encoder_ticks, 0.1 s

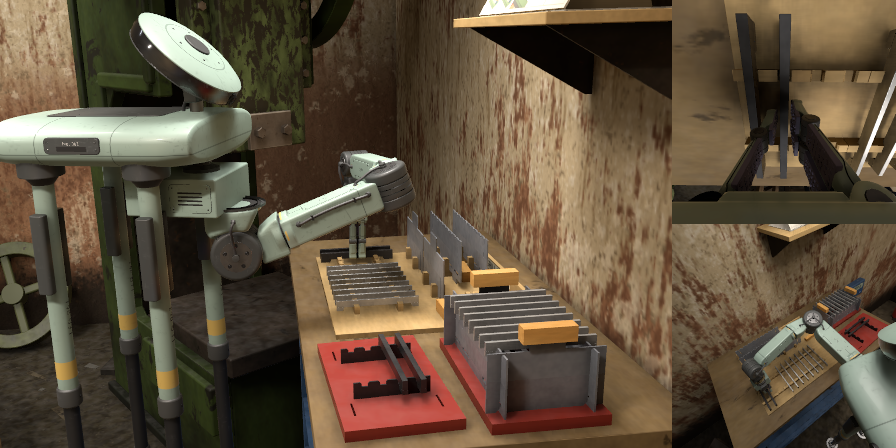R joints -16 109 -89 103 -71 86 100, 396 462 44, 0 0 -100, 32 -95 0, 17. Torso joints 612. Base. Camera 775 -1408 630, -22 94 -26, 98 22 -3
1861,3290,1034,3219,1241,3032,3187,17,612,0,0,2048

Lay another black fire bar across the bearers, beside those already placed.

1861,3290,1034,3219,1241,3032,3187,0,612,0,0,2048
